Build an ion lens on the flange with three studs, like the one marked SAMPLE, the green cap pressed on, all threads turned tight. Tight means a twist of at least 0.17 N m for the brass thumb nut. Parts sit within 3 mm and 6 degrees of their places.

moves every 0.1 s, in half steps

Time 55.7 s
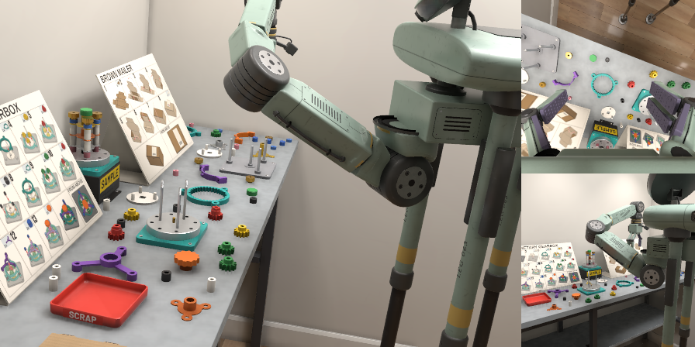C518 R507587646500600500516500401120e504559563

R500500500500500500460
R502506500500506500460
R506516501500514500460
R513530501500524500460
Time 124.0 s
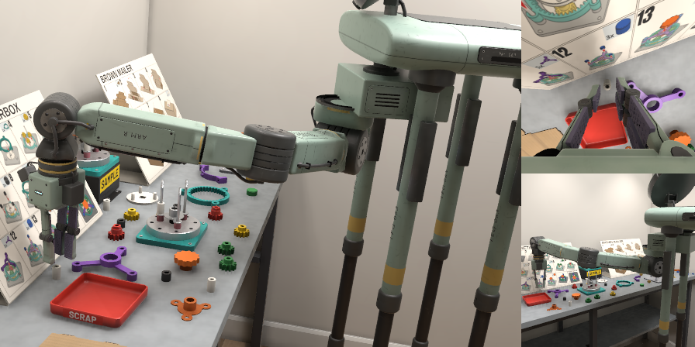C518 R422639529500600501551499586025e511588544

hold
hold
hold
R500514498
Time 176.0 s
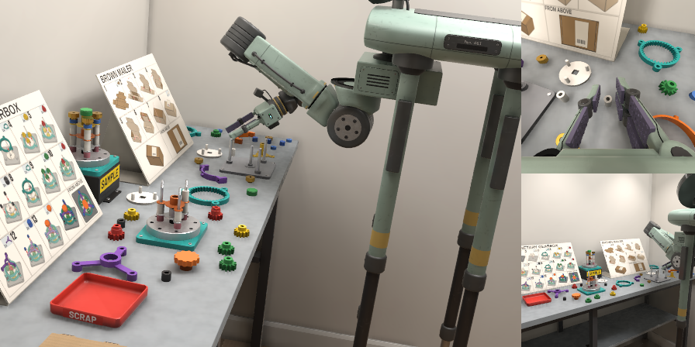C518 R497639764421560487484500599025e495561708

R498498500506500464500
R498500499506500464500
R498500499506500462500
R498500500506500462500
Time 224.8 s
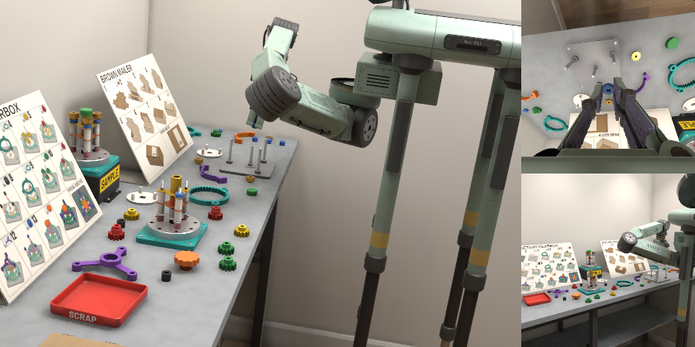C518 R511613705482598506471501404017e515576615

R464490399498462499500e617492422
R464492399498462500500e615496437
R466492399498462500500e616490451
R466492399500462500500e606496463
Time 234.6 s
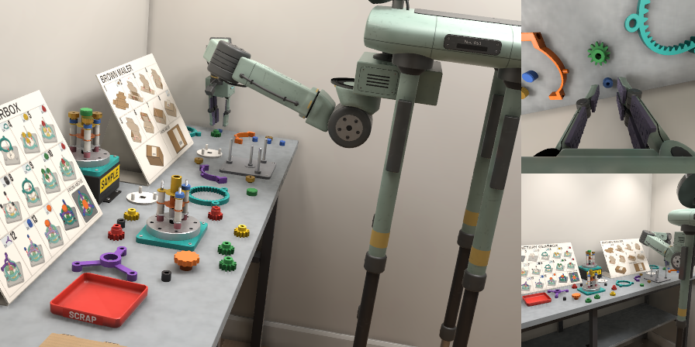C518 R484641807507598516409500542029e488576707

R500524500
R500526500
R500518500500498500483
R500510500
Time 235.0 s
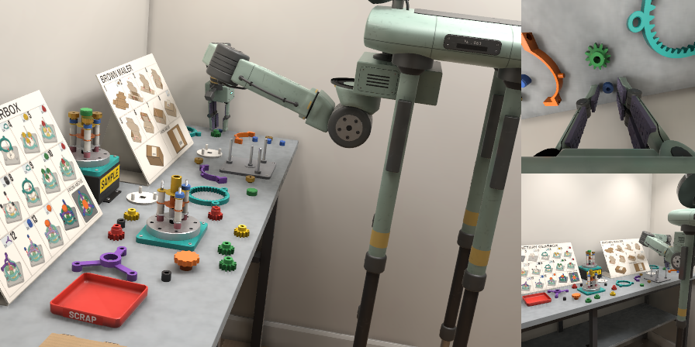C518 R484645807507598516409500542028e488578707

R500506500
hold
hold
hold
hold
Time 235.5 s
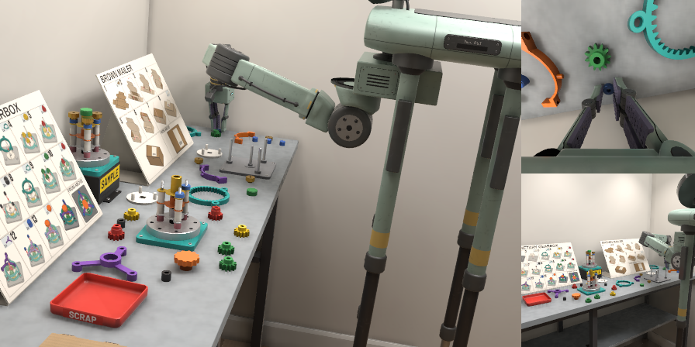C518 R484646807507598516409500541017e488578707

R500480500
R500456498
R498430492500504500500
R498422482498508500500
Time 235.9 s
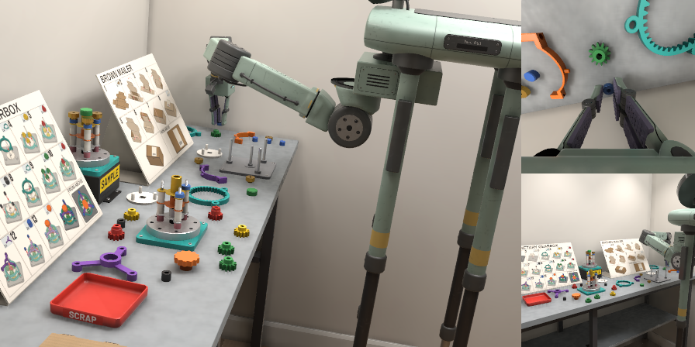C518 R484638806507598516409500542017e489574706

R496422454500510500500e500466457
R495432423500510500500e493470426
R490448404500510498500e487488409
R488460394498512499500e484508405
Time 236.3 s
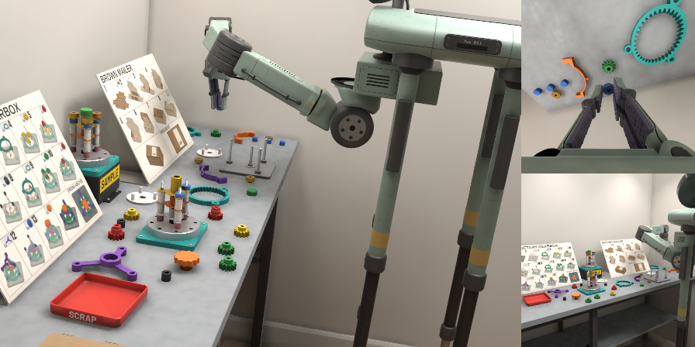C518 R483624794508598516412499548017e488568692

R487470392498512499500e490510402
R487474390500512498500
R488478388500512498500
R489482390498512499500
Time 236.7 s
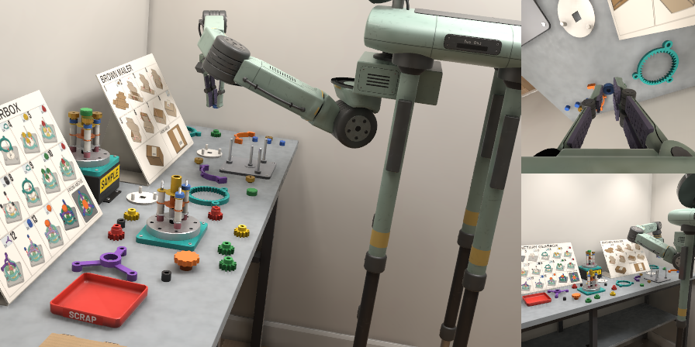C518 R480617768510598516417499556017e487569670

R487484388498512499500
R487484388498510499500
R488486388500510498500
R488488388500512500500e529518411
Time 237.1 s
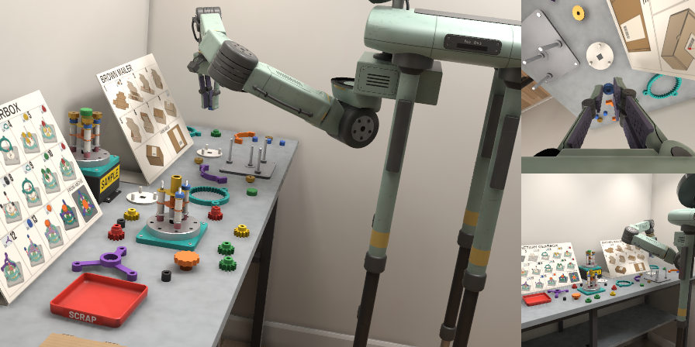C518 R477613744511598514422500562017e492569649

R488490386500512500500e533522412
R486490386498512499500e536522418
R488490384498512499500e548508421
R488492388500512498500e551506427
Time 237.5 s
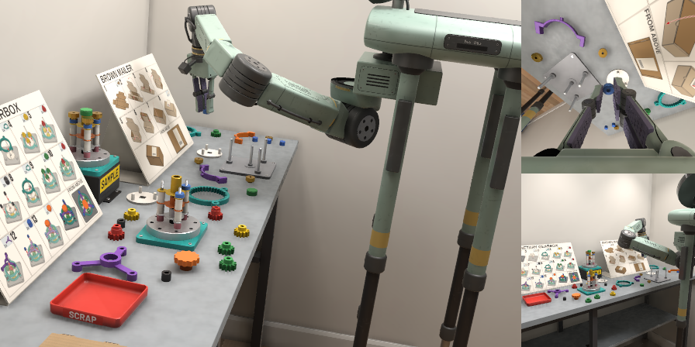C518 R475611720512598514428499569017e501573631

R488492386500512498500
R486494386500510498500
R487494388498510500500e554508442
R487494388498512500500e564488448
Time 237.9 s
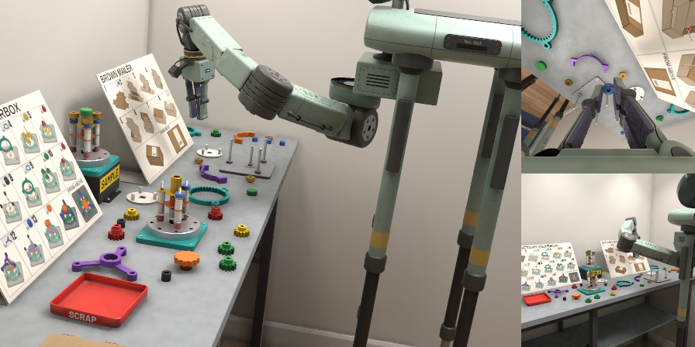C518 R472609696513598513433499575017e513576617

R488494388498512500500e566478456
R488494386500512498500e560492459
R486496386500510498500e560486466
R487498388498510500500e553490471
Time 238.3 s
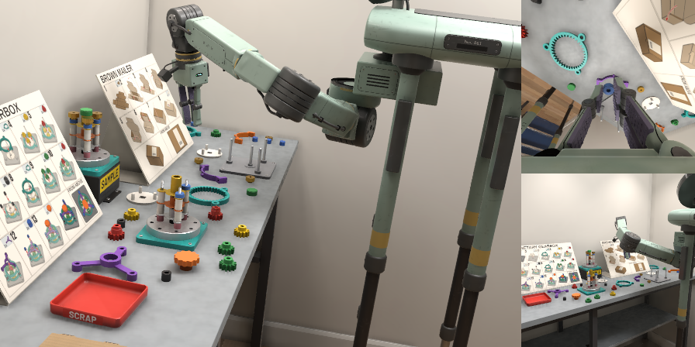C518 R469608671515598512440500580017e526573608

R488496386498512500500e546498475
R488498388500512500500e545490481
R487498388500510500500e540488487
R487498390498510500500e528496489
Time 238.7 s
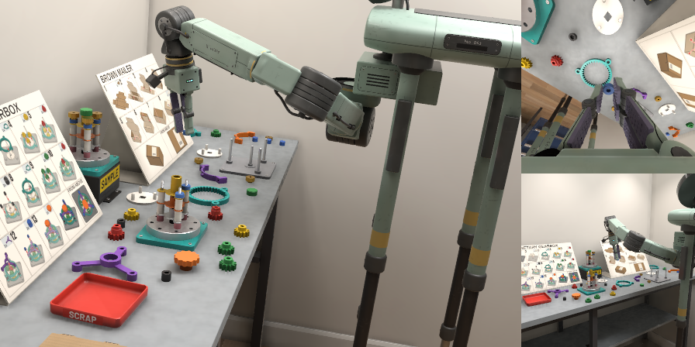C518 R467607647516598511447499585017e536571603

R487500388498512500500e525486494
R487500388498512500500e520486497
R488500386498512500500
R488502386498512500500
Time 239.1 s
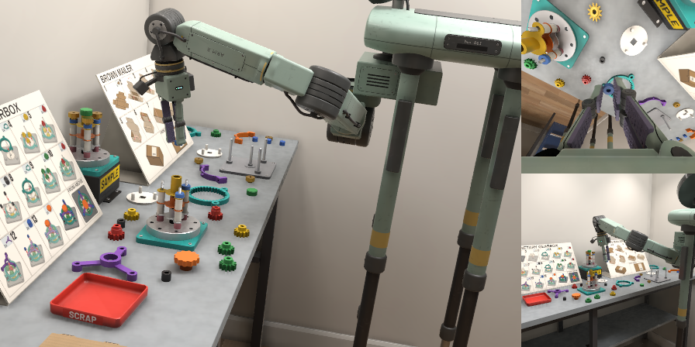C518 R464607622517598509454499589017e540570602

R487506390498512500500e499496502
R487508390498510500500e494486508
R486510396498510500500
R487512409498512500500
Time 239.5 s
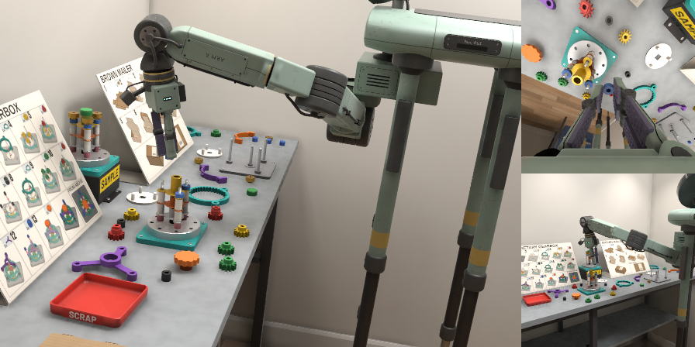C518 R462608599518598508461499592017e538570603

R491518434498510500500
R493518463
R496512484498502500500
hold
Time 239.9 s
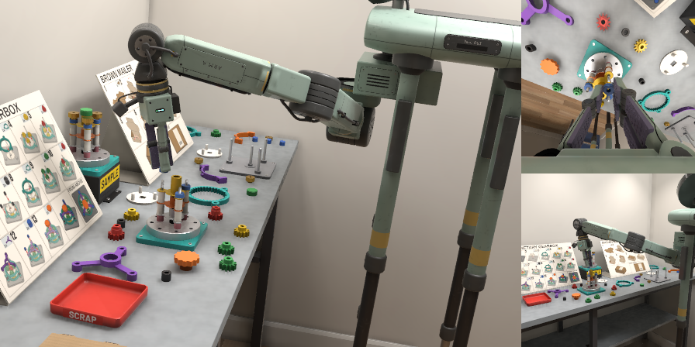C518 R461611589518598507465500594017e536572603

R499502502
hold
hold
hold
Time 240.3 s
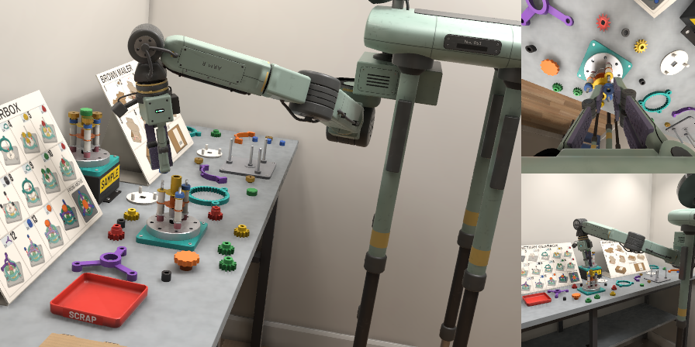C518 R461612589518598506466500594017e536572603

R498510500501500498500
R498520500501500496500
R498522500
R500520500
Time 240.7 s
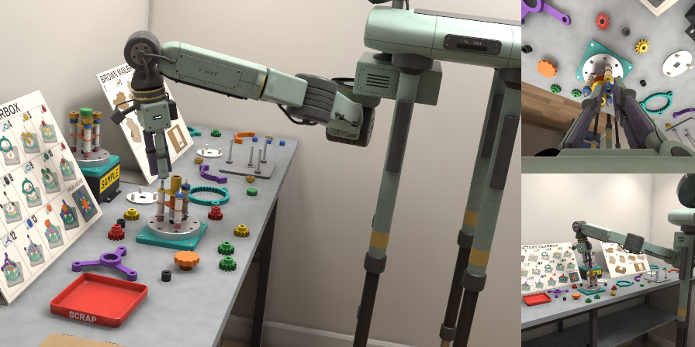C518 R460615589520598507466500594017e535574603

R500518500
R500520498
R500522498
R500524500502500500510
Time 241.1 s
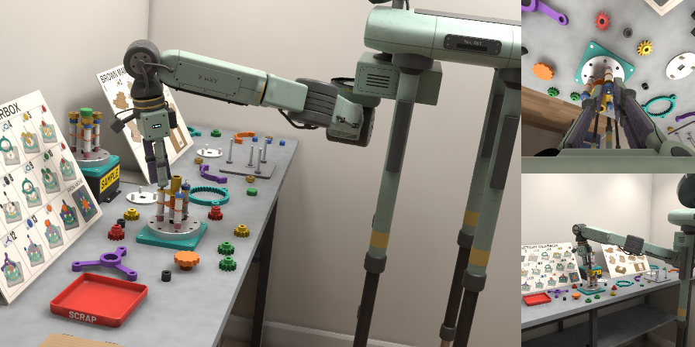C518 R460619589520598507466500594017e535576602

R500516500502500500507
R500506500
hold
hold
hold
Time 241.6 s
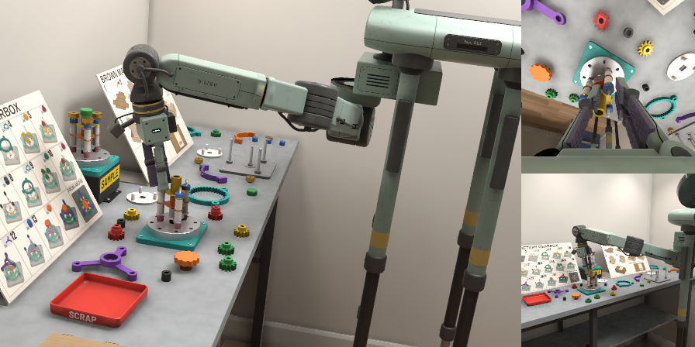C518 R460621589520598508466500594024e535577601

R500480500
R500456500
R500436500
R501426504
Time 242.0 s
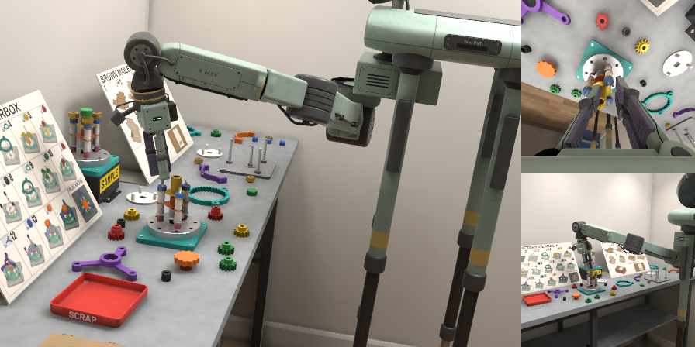C518 R460613589520598508466500594024e534573603

R503436522498500500500
R504456542499502502511
R506476572499502504500
R510490596499500504500
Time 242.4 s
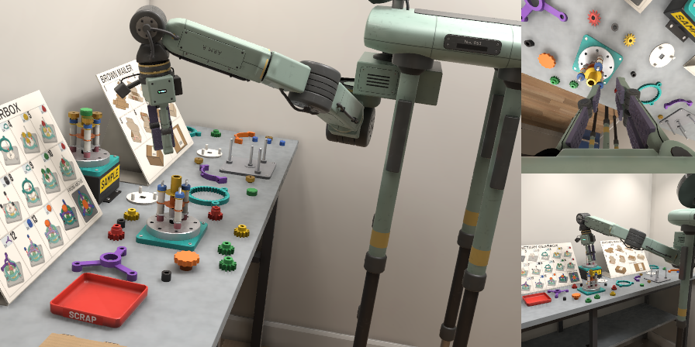C518 R461603598518598507466500594028e536568605

R513500610499500504500
R511508610499500504500e517502492
R511514610e509502496
R511516608501502504500e499508496
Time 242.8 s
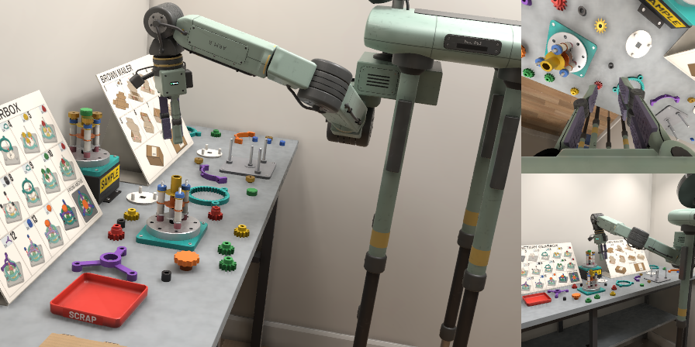C518 R464604621515599505467501594035e541566603

R511516610e491510498
R511520610501500504500e486506503
R511522610499500504500
R511522608499500504500
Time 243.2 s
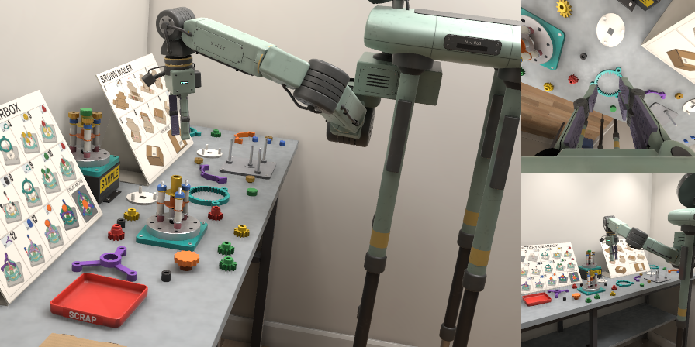C518 R466608642512599503467501595035e538567604

R511524610501502504500
R511526608501502504500
R510528606501500504500
R511530608501500506500e450512522
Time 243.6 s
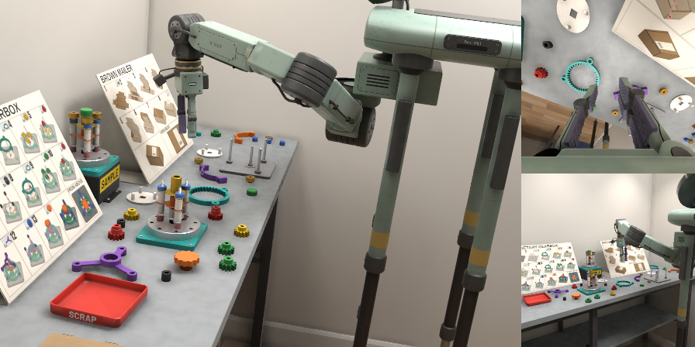C518 R469614668509600502468501595035e531565609

R510530604499502506500e439528522
R510534604e438518533
R512538604499500504500e440508541
R511540602499500506500e432528542
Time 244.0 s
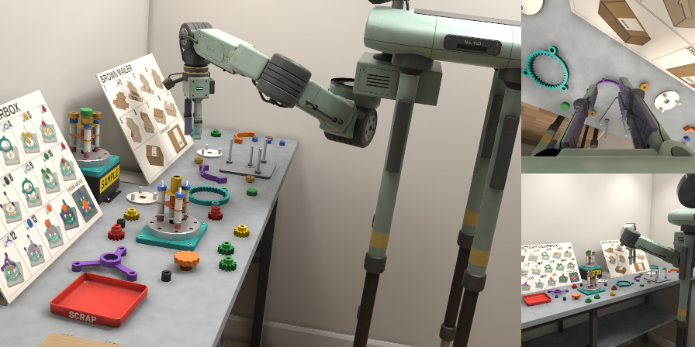C518 R471621691505600501469501595035e518568616

R510546598e431532547
R507554595501502504500e438520551
R506560581499502506500
R507562564
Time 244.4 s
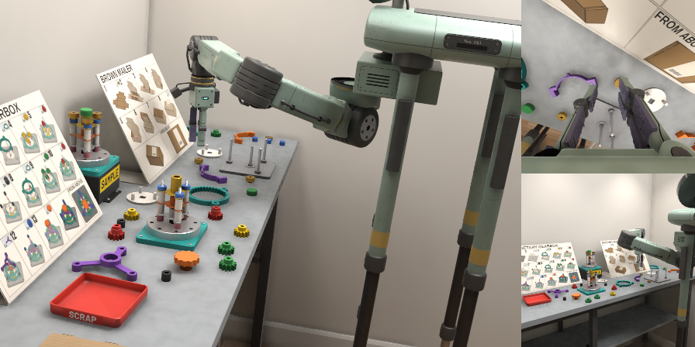C518 R473632711502600500470501595035e504573626

R505552538501500504500
R502536516
R501520504
hold
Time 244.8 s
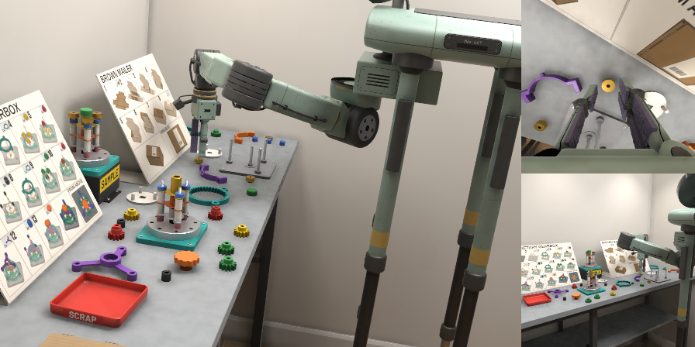C518 R474641716500600500470500595035e501575630

hold
hold
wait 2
R500500498
hold
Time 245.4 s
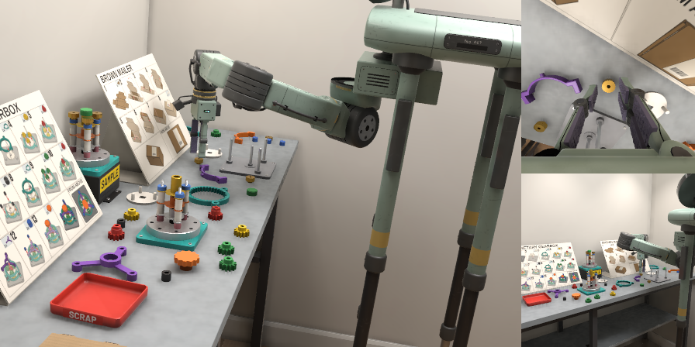C518 R473641716500600500470500595035e501575630

hold
hold
R500512500
R500522500
R500524502
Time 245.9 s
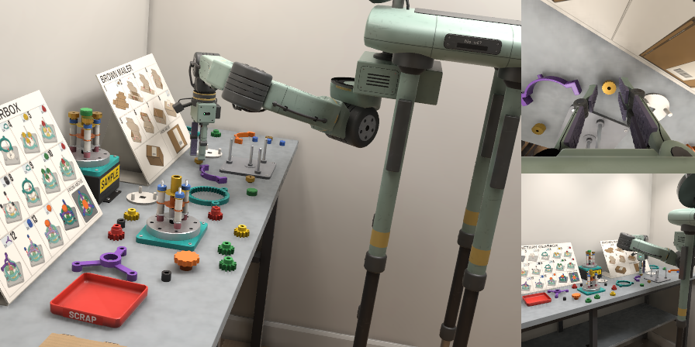C518 R474643716500600500470500595035e500576630

R500518502500500500482
R500512500
hold
R500502500
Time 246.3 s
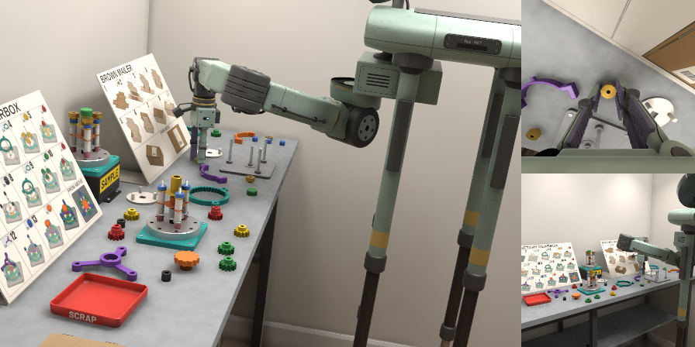C518 R473646716500600500470500595024e500578630

hold
hold
R500482500
R500460498
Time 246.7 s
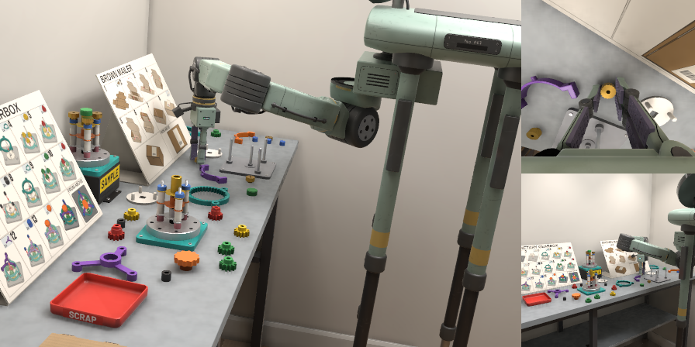C518 R474645716500600500470500595023e500577630

R500438492
R498424482
R496428454
R493436426e548490450
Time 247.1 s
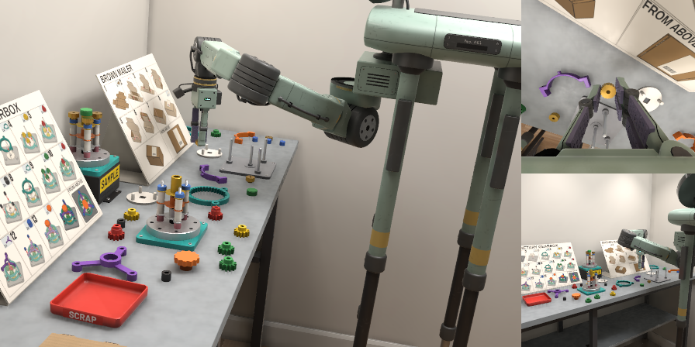C518 R473630711500600500470500595023e505571626

R491450408
R490462402
R489470398
R491474397
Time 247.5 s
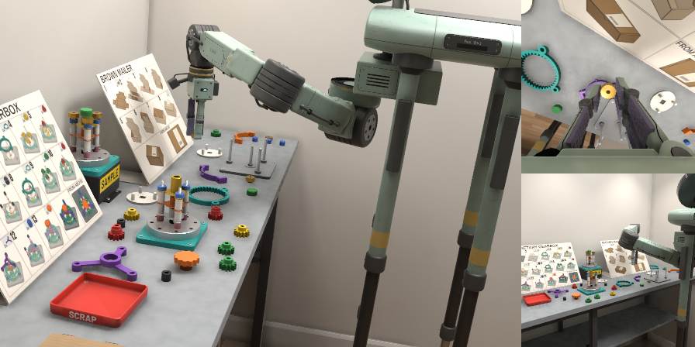C518 R471621690500600501470499595023e518571614

R490476394
R490480396
R488482396
R488484396
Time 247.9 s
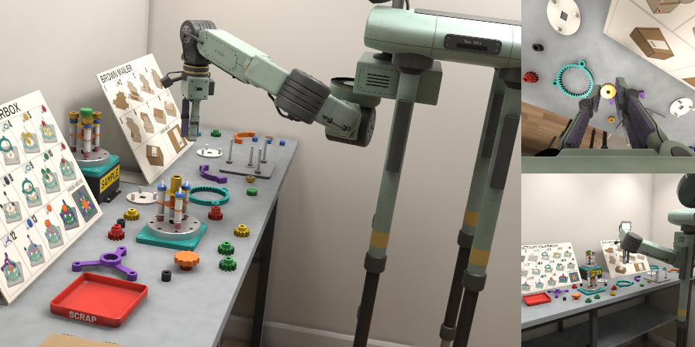C518 R469616667500600501470499595023e531574604

R490486396e545516473
R490486396e549498481
R488486396e551480488
R488486396e543486490
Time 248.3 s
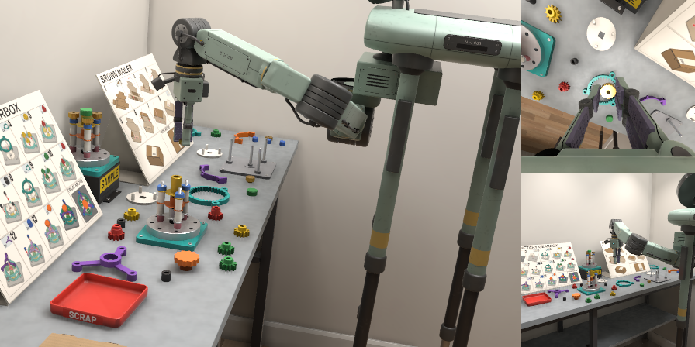C518 R467613647500600501470499595023e542574600

R490488394
R489490392
R490492394498498500500
R490494394
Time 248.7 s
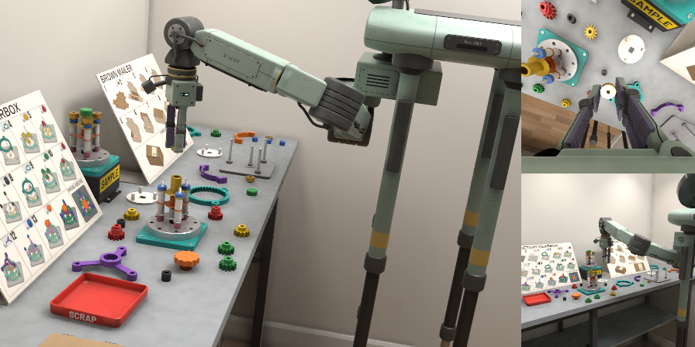C518 R464611621500600501470499595023e548575598

R487496392e512492499
R488496394e509480504
R489498400e501488504
R491502416e494502501
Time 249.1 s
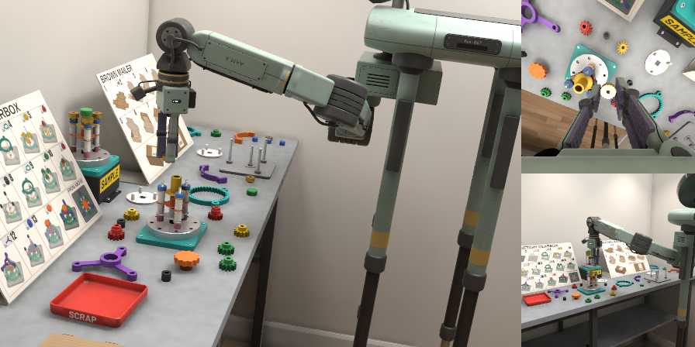C518 R462610601500600501469500595023e549573598

R492508440
R496510464
R496506484
hold
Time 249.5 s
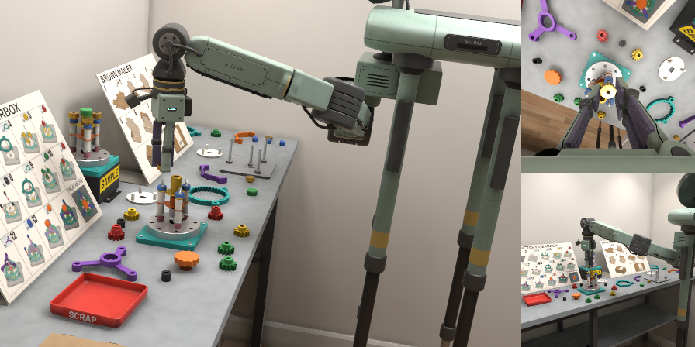C518 R461611589500600500469500595023e548574598

hold
hold
hold
R500514502
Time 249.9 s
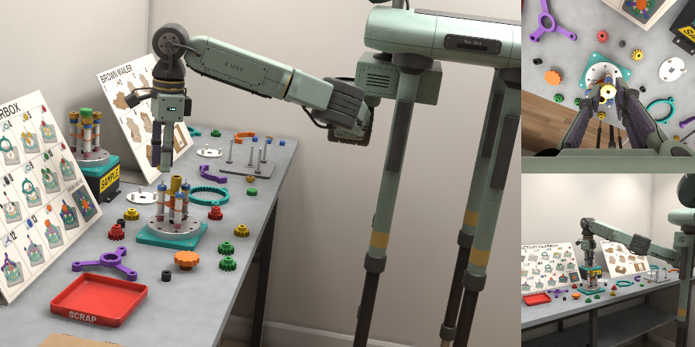C518 R461612589500600500469500595023e548574598

R500526502
R500526500
R500520500
R500516500
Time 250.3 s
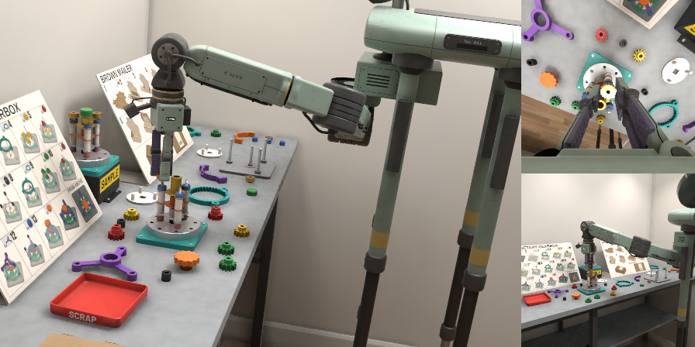C518 R461617589500600500469500595023e548576597

R500514498500504500500
R500508500500520500500
R498502500500536500500
R498498500500544500500
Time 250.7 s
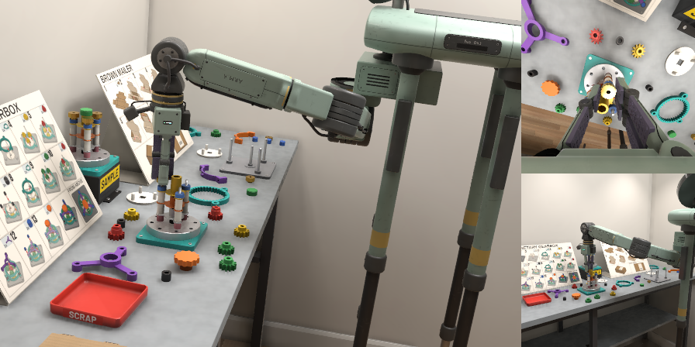C518 R461618589500600500483500598023e549578596

R498500500500544500510
R498500500500528502505
R500500500
R502500500500502500500
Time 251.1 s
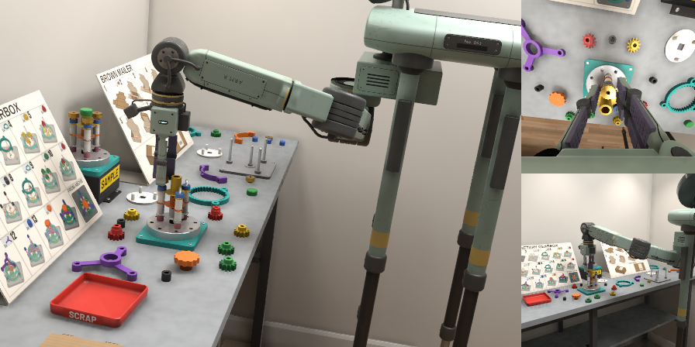C518 R461618589500600500503500600028e549579596

R500500500
R493500504
R485502507
R477504507
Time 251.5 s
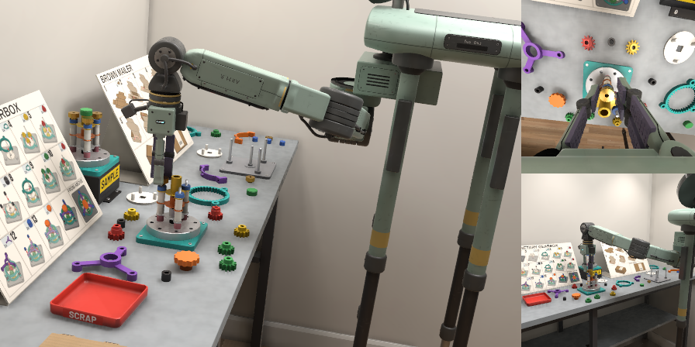C518 R459618590500600500504500600029e547579597

R474506504
R482504494
R499502486
R528500487
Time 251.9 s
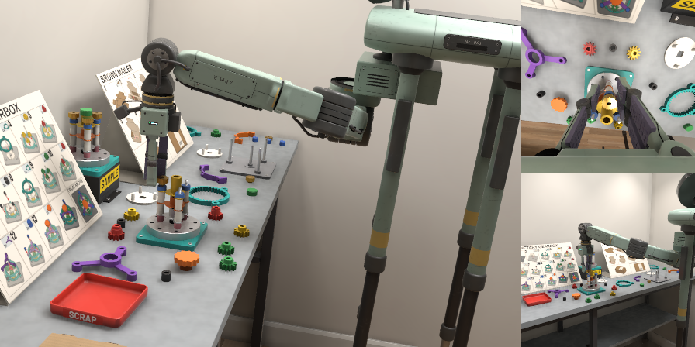C518 R457619589500600500504500600029e544579597

R550500495
R544500502
R513498511
R474500512
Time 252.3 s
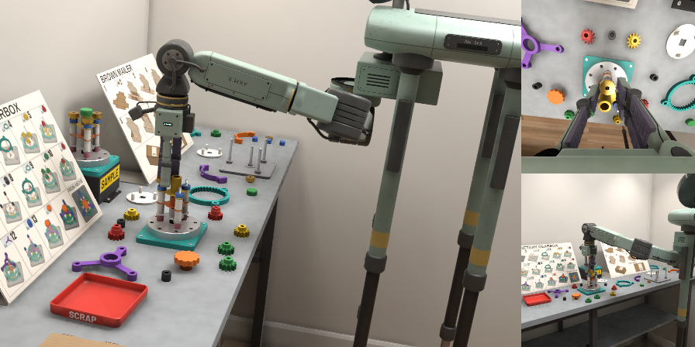C518 R463619590499600500504500600028e551579595

R450500505
R458500497
R489500488
R527500485
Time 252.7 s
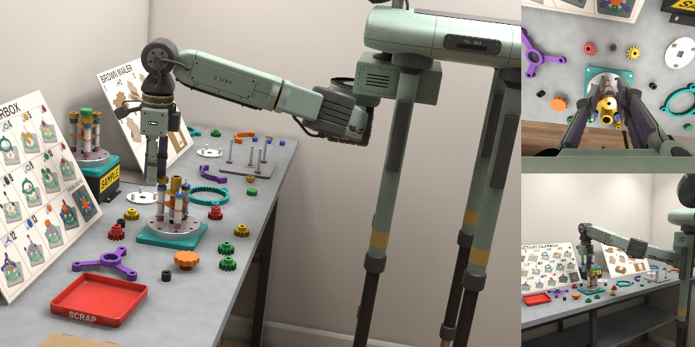C518 R457619589500600500504500600029e544579598

R550500493
R540500503
R513500511
R476500512
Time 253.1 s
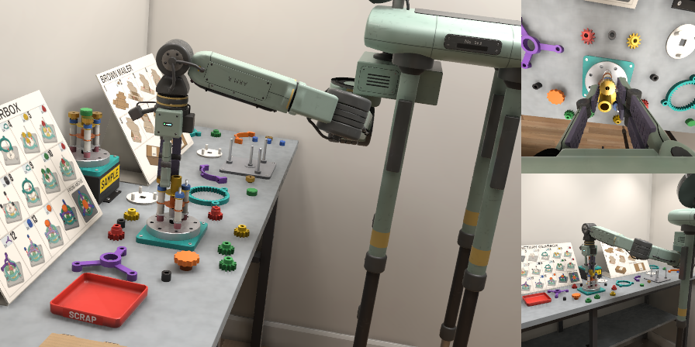C518 R463619590500600500504500600028e551579595

R450500505
R458500497
R487500489
R527498485
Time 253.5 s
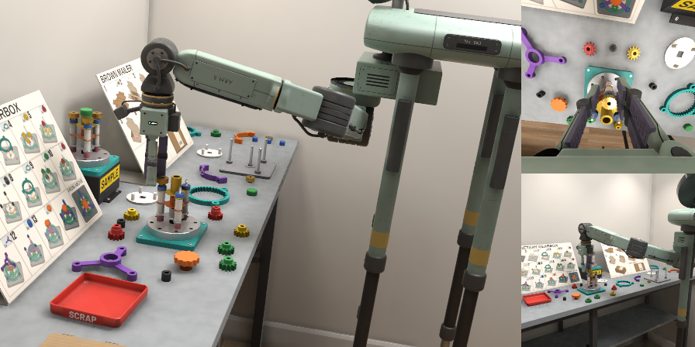C518 R456619589500600500504500600028e544579598

R552500492
R542500503
R513500511
R474500512
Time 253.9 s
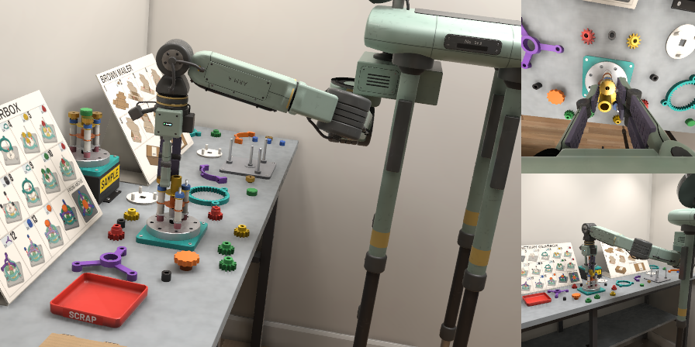C518 R462619590500600500504500600028e551579595

R450500505
R460500497
R489500488
R527500485
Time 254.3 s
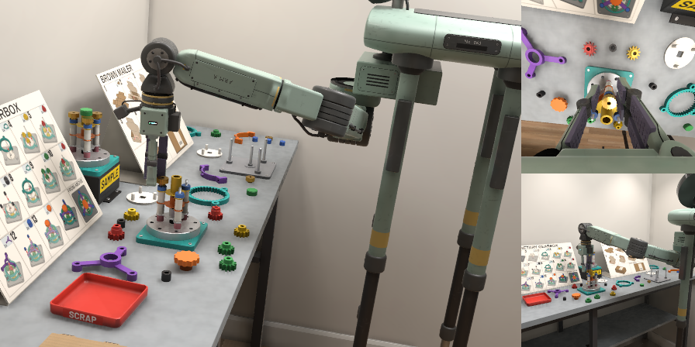C518 R457619589500600500504500600029e544579598

R552500492
R544500502
R513500511
R474500512
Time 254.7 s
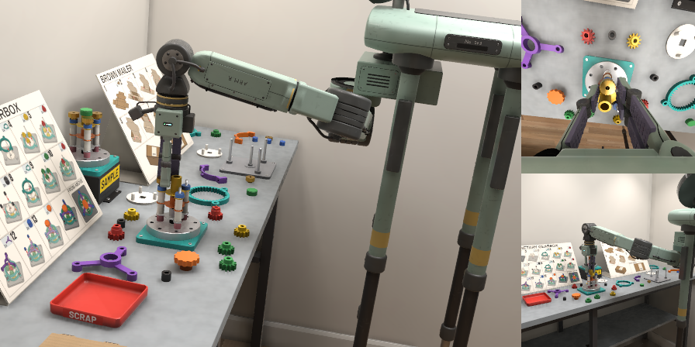C518 R462619590500600500504500600028e551579595

R450500507
R460500497
R487500487
R527500485
